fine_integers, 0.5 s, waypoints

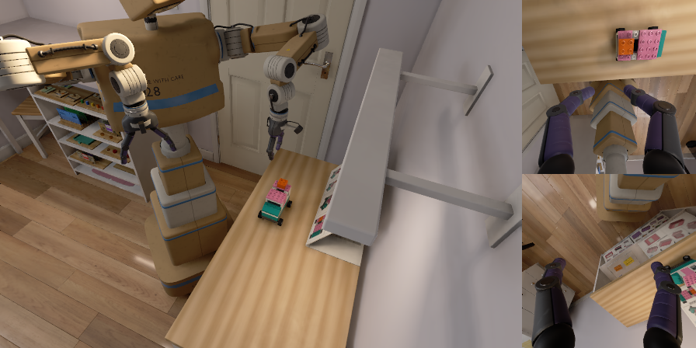R 284 -122 1081, 0 0 -100, 0 100 0, 126, tips 0 -74 146, 0 74 147. L 348 290 998, 0 0 -100, 62 -78 0, 43, tips 0 30 146, 0 -30 147. Base. Camera 1023 -150 1660, -62 36 -70, 46 89 5
28355,-12185,108081,2,-31391,40,12610,0,-7441,14611,0,7365,14673,34778,29049,99792,-29677,-10302,11,4349,0,3036,14629,0,-2973,14651,0,0,0

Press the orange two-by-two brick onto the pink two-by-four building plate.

done
